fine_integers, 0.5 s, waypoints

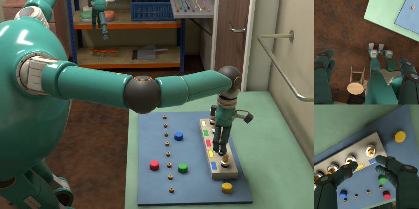R 564 -404 108, 1 1 -100, -67 -74 -1, 36, tips 0 -27 146, 12 26 146, -12 26 147. L 323 207 313, 0 0 -100, 0 -100 0, 126, tips 0 75 145, 12 -74 147, -12 -74 147. Base. Camera -6 -1393 880, 29 82 -49, 94 -33 0
56367,-40356,10814,-29213,11327,-44,3586,0,-2703,14555,1152,2595,14642,-1151,2591,14658,32311,20676,31301,-31415,-3,1,12610,0,7514,14544,1152,-7407,14654,-1151,-7408,14653,0,0,0

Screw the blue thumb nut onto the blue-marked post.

52357,-26895,9365,-31280,2672,7,3593,0,-2722,14552,1151,2554,14634,-1151,2647,14651,32326,20691,31286,-31416,-2,3,12610,0,7514,14544,1152,-7407,14654,-1152,-7408,14653,-2,0,1
